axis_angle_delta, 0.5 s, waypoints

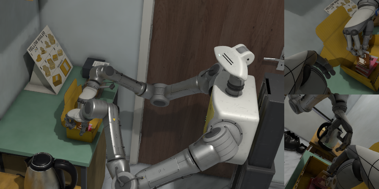R 699 -113 85, 8 36 -93, 21 91 37, 1, tips 17 41 135, 26 58 136, 7 59 135, -11 46 60. L 697 27 127, 8 -4 -100, -88 46 -9, 44, tips 14 -21 134, 25 -81 136, 7 -81 135, -11 -43 72. Base. Camera 273 1370 1347, 9 -81 -58, -98 -16 8

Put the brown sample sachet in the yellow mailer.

right position: 0.0 0.0 0.0; gripper: 0.7; thumb: 0.0 -0.4 0.0; index: 0.0 0.4 0.0; middle: 0.0 0.3 0.0; ring: 0.0 0.0 0.0
left position: 0.0 0.0 0.0; gripper: 4.4; thumb: 0.0 0.0 0.0; index: 0.0 0.0 0.0; middle: 0.0 0.0 0.0; ring: 0.0 0.0 0.0
base: 0.0 0.0 0.0
